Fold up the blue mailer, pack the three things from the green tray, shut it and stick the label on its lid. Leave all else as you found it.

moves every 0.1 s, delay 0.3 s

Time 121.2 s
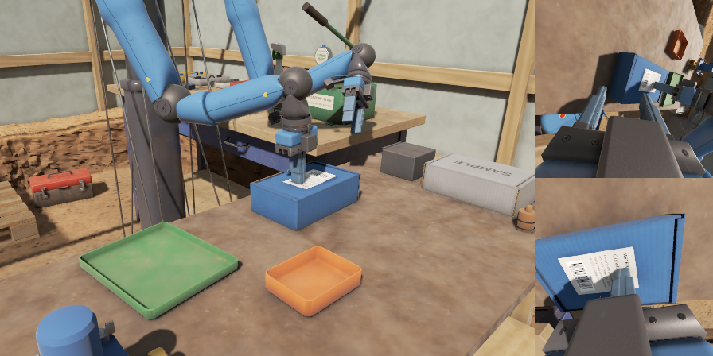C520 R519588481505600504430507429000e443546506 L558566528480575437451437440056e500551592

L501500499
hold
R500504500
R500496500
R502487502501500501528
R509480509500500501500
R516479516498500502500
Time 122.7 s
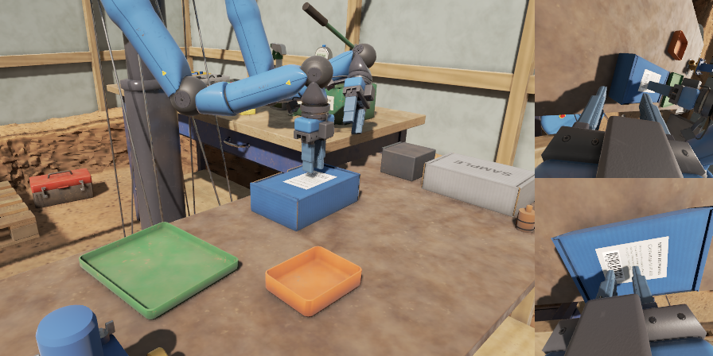C520 R529584491500600501429501429028e452541509 L558567528480575437451437440056e500551591

hold
hold
hold
R497484498502500499500
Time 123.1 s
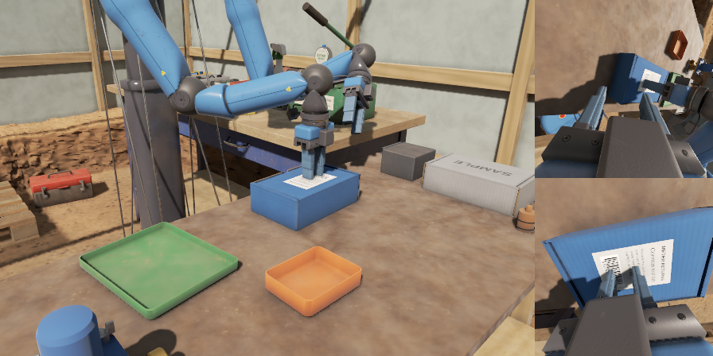C520 R529588491500600500429500429028e452541509 L558566528480575437451437440056e500551591

R491465495503500497538
R479463486502500494500
R464474477501500491500
R453481470500501488500
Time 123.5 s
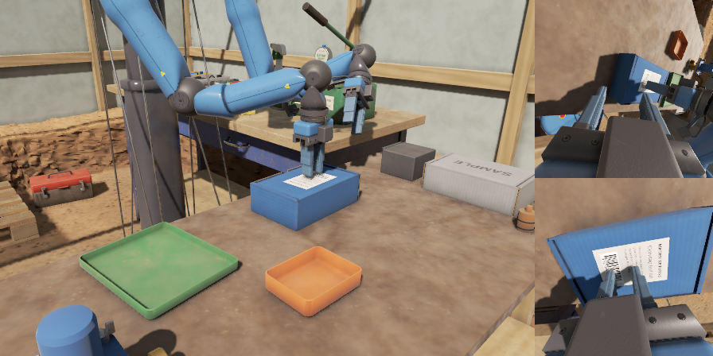C520 R528583490502600501429502429028e451542509 L558567528480575437451437440056e500551591

R447483466498501488500
R446484465497501489500
R447485466497501490500
R447485465497502491500
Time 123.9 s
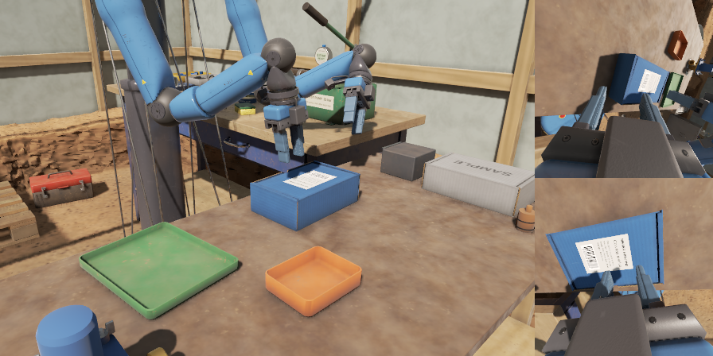C520 R512572480517599502430513430046e438548507 L558567528480575437451437440056e500551591

R450486468496502492500
R468492480497501495500
R488497493
hold
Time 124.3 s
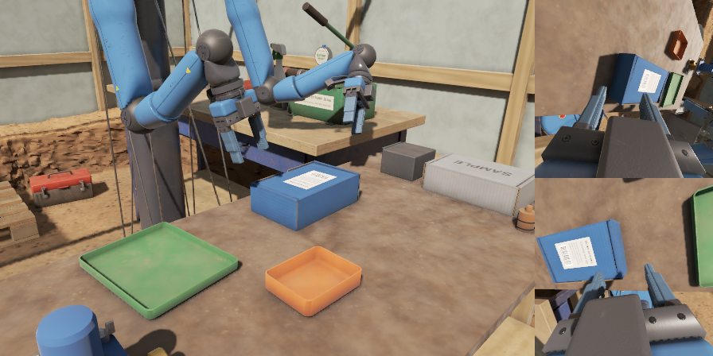C520 R492566466530595498431520430066e420553508 L558567528480575437451437440056e500551591

hold
hold
hold
hold
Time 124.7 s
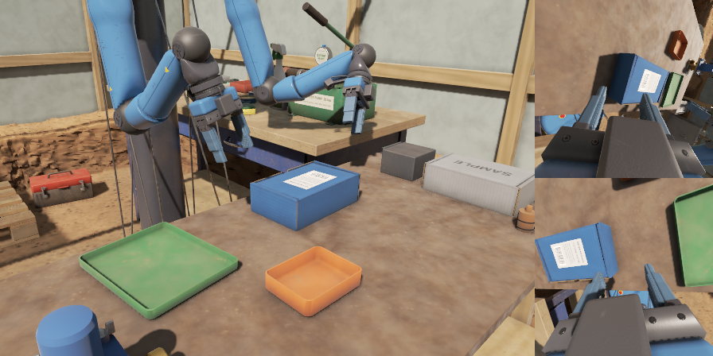C520 R484564461535594496432522430066e416554509 L558567528480575437451437440056e500551591

hold
hold
hold
hold
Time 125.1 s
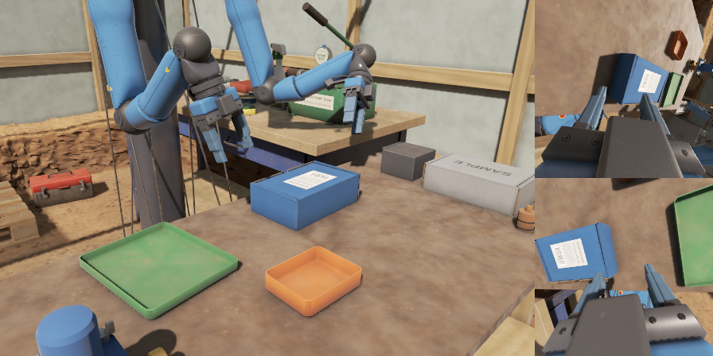C520 R484564461534594495431522430066e416554509 L558567528480575437451437440056e500551591

hold
hold
hold
hold
hold
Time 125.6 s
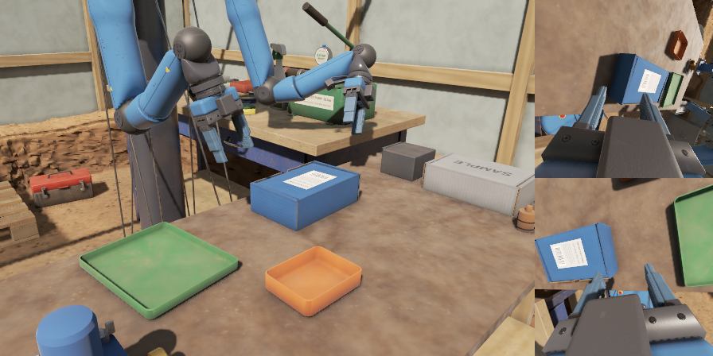C520 R484564461534594495431522430066e416554509 L558567528480575437451437440056e500551591

hold
hold
hold
hold
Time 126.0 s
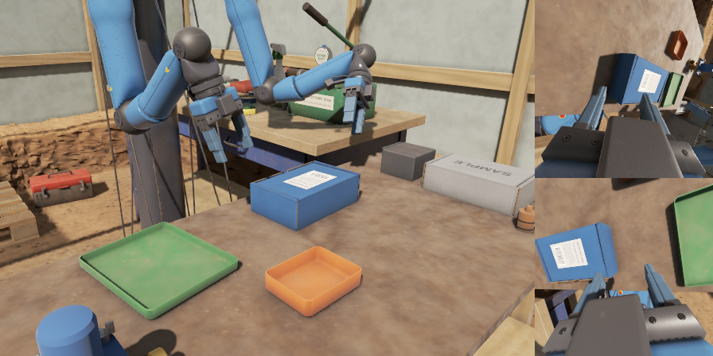C520 R484564461534594495431522430066e416554509 L558567528480575437451437440056e500551591

done
